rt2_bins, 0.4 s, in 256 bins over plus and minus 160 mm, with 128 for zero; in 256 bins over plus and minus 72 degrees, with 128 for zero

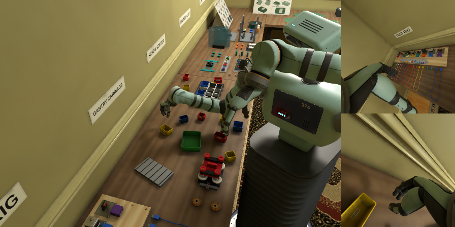R 230 -637 82, 0 0 -100, -6 -100 0, 17, tips 12 25 104, 20 54 105, 5 54 105. L 469 -10 514, 0 1 -100, -100 0 0, 81, tips 13 10 103, 18 -89 104, 3 -90 105. Base. Camera 974 327 985, -51 -63 -59, -76 65 -4

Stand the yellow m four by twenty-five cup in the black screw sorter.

0 160 137 114 128 128 136 202 128 128 128 128 128 128 128 128 128 128 128 128 128 128 128 0 128 128 128 128 128 128 128 128 128 128 128 128
